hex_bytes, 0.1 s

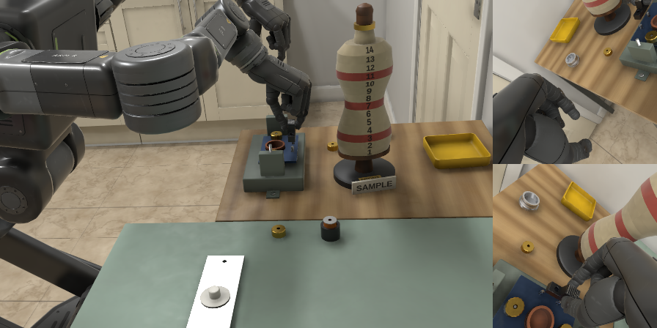R 42 420 908, 1 100 0, 99 -1 -12, 1, tips 15 35 124, 16 57 125, 7 45 63, -10 42 56, -22 42 51. L 17 379 1170, 0 100 0, -80 0 60, 16, tips 15 -25 125, 15 -68 126, 7 -43 74, -10 -40 66, -21 -39 59. Base. Camera 518, -5 48 88, 99 10 0

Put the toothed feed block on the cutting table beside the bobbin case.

710826801800800800FF7800800800800800800800800800800800800800800800800800800800800800D5E800800800800800800800800800800800800800800800800800800
